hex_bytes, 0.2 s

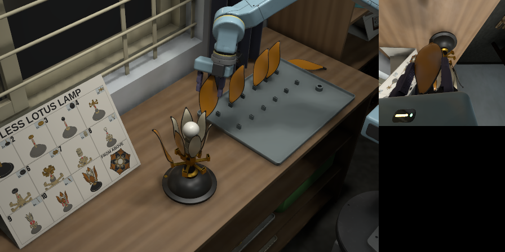R 99 914 1146, -11 95 -29, 92 -1 -39, 53. Base. Camera 1139, 1 67 74, 100 -2 0

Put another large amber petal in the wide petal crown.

5AB81C85179B8076C962E800800800
